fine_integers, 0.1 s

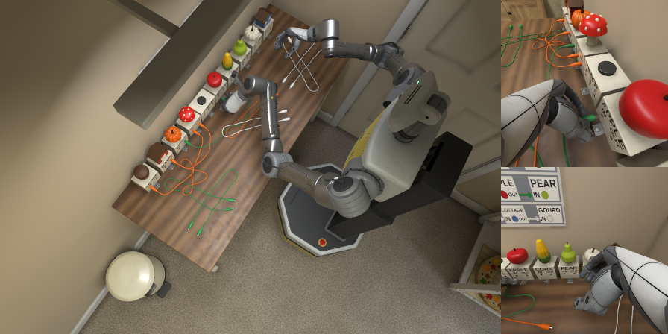R 599 -272 173, 18 51 -84, 94 -34 0, 40, tips 14 23 134, 25 79 135, 6 79 135, -11 80 131. L 711 9 31, 50 -30 -81, 0 -94 34, 0, tips 18 -39 122, 20 -60 123, 7 -49 67, -12 -47 59. Base. Camera 274 631 1513, 11 -27 -96, -84 -54 6
59852,-27225,17308,-22346,-15713,-6648,3966,1401,2288,13419,2468,7861,13519,645,7888,13518,-1132,7959,13139,71129,858,3098,27078,1281,7233,0,1778,-3886,12175,1998,-6029,12342,733,-4922,6697,-1154,-4704,5939,0,0,0

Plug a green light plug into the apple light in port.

59859,-27232,17307,-22351,-15717,-6641,3948,1389,2316,13424,2468,7874,13521,645,7921,13518,-1133,7954,13139,71197,860,3093,27079,1279,7229,0,1881,-4899,11767,2070,-5131,11919,731,-4922,6680,-1154,-4706,5922,1,-1,2
